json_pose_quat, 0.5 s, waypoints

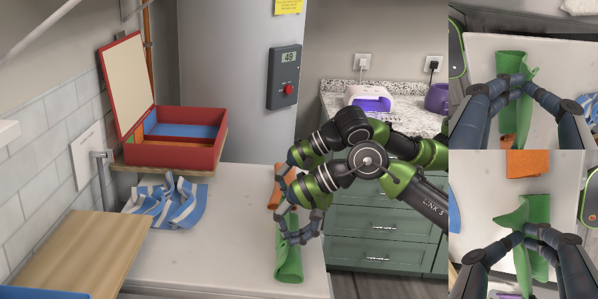R 506 -94 103, 28 0 -96, -96 2 -28, 0, tips 0 -8 142, 12 8 144, -12 6 144. L 509 76 103, 28 -1 -96, 96 -2 28, 0, tips 0 8 143, 12 -7 145, -12 -7 145. Base. Camera 575 778 628, 10 -90 -42, -99 -12 1
{"right": {"position": [0.506, -0.094, 0.103], "rotation": [0.099, -0.695, 0.706, -0.099], "gripper": 0.000, "thumb": [0.000, -0.008, 0.142], "index": [0.012, 0.008, 0.144], "middle": [-0.012, 0.006, 0.144]}, "left": {"position": [0.509, 0.076, 0.103], "rotation": [0.101, 0.707, 0.694, 0.097], "gripper": 0.000, "thumb": [0.000, 0.008, 0.143], "index": [0.012, -0.007, 0.145], "middle": [-0.012, -0.007, 0.145]}, "base": [0.000, 0.000, 0.000]}

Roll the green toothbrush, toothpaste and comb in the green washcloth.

{"right": {"position": [0.501, -0.095, 0.099], "rotation": [0.104, -0.694, 0.705, -0.103], "thumb": [0.000, 0.001, 0.138], "index": [0.012, 0.001, 0.142], "middle": [-0.012, 0.001, 0.142]}, "left": {"position": [0.503, 0.077, 0.100], "rotation": [0.105, 0.706, 0.693, 0.102], "thumb": [0.000, -0.003, 0.138], "index": [0.012, 0.000, 0.142], "middle": [-0.012, 0.001, 0.142]}}
